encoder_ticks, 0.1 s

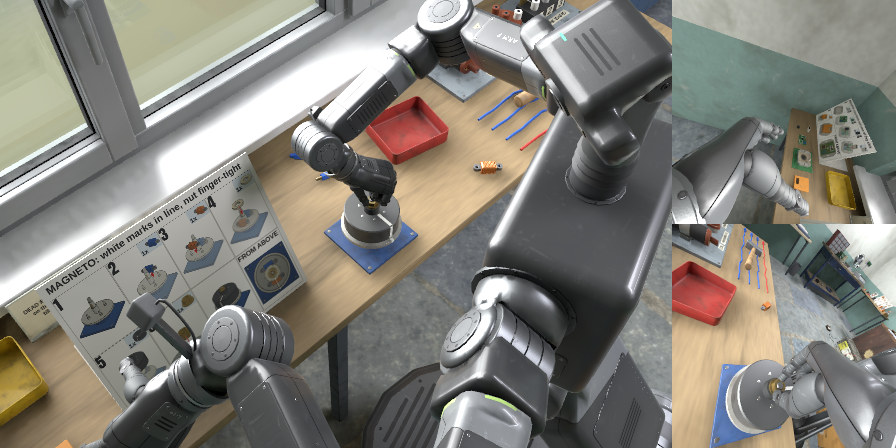R joints 79 25 -107 89 96 -102 -155, 362 -167 125, -2 0 -100, -75 -66 1, 5, tips 14 32 124, 16 58 126, 6 45 63, -10 43 56, -22 42 51. L joints 32 112 -20 135 -121 81 -22, 377 480 461, 76 -1 -65, 12 -98 14, 96, tips 15 12 123, 21 -106 124, 4 -106 125, -13 -107 122, -28 -104 102. Torso joints 331. Base. Camera -7 601 1237, 30 -50 -81, -87 -49 -2
2948,2328,834,3065,3138,885,288,5,14,32,124,16,58,126,6,45,63,-10,43,56,-22,42,51,2407,3320,1821,3584,671,2971,1802,96,15,12,123,21,-106,124,4,-106,125,-13,-107,122,-28,-104,102,331,0,0,2048

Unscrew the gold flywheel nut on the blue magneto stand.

2949,2326,834,3063,3135,885,289,0,15,41,121,18,49,122,6,45,63,-10,43,56,-21,42,50,2406,3319,1822,3584,671,2972,1802,96,15,12,123,21,-106,124,4,-106,125,-13,-107,122,-28,-104,102,331,0,0,2048
